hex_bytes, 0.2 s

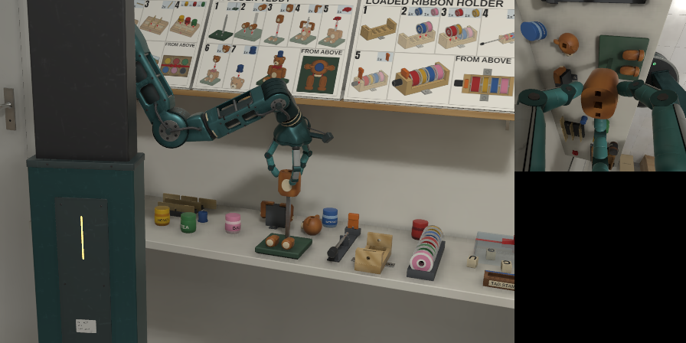R 94 441 1730, -3 98 20, -74 11 -66, 50, tips 0 -34 152, 29 17 152, -29 17 152. Base. Camera 641, 1 24 97, 100 -2 0

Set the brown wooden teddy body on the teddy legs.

8178108A1800800800C25800800800800800800800800800800800800
